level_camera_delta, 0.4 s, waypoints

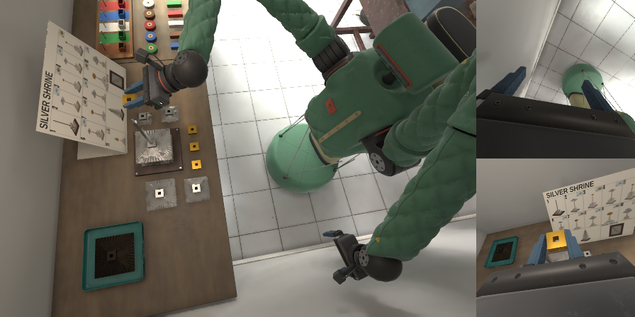R -262 557 347, -87 47 -15, -17 0 99, 35. L 393 750 -82, 0 100 0, -38 0 93, 110. Base. Camera 880, 8 95 30, 100 -9 0

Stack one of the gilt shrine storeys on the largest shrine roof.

R505506451500500501491 L500501499500500500500 B500500500
